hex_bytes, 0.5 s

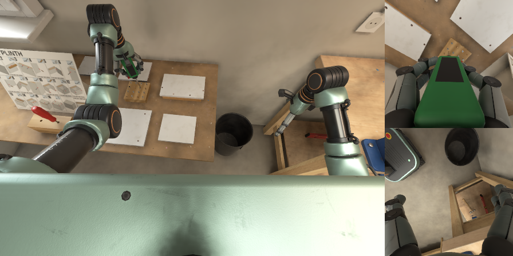R 384 588 325, 1 100 4, 51 -4 86, 126, tips 0 -90 136, 12 89 137, -12 89 137. L -265 531 522, 1 100 7, -89 4 -45, 35, tips 0 26 145, 12 -26 146, -12 -26 146. Base. Camera 744, 0 91 42, 100 0 0

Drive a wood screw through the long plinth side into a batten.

80080080080080080000080080080080080080080080080073778287279B8D086FD6F800800800800800800800800800800800800
